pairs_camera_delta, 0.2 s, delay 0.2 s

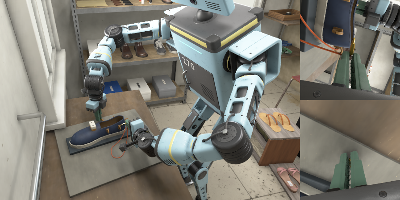R -264 92 1194, -2 84 55, 38 -50 78, 5. L -98 105 1040, -47 -31 83, -10 -91 -40, 5. Base. Camera 784, 2 -83 -56

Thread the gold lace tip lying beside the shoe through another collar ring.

R: position x=-5 y=+7 z=+8 rotation rx=+0.7 ry=+0.1 rz=+0.3 grip=+15 | L: position x=+1 y=+7 z=+14 rotation rx=+0.5 ry=+2.0 rz=+2.3 grip=-5 | base forward=+0 left=+0 turn_left=+0.0
